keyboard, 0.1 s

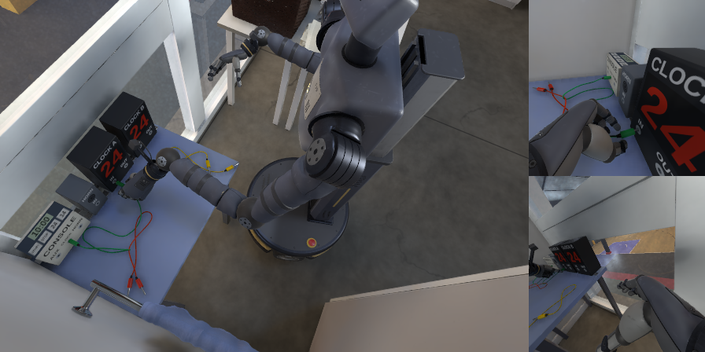R -69 961 845, -17 58 -80, -98 0 20, 96, tips 15 -12 123, 21 106 124, 4 106 125, -13 107 122, -28 104 102. L -385 1008 402, -57 77 27, 42 0 91, 9, tips 15 -30 125, 15 -64 125, 7 -43 74, -10 -40 66, -21 -40 59. Base. Camera 1052, 8 91 41, 100 -9 0

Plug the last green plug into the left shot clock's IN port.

L> d1 s1 x1
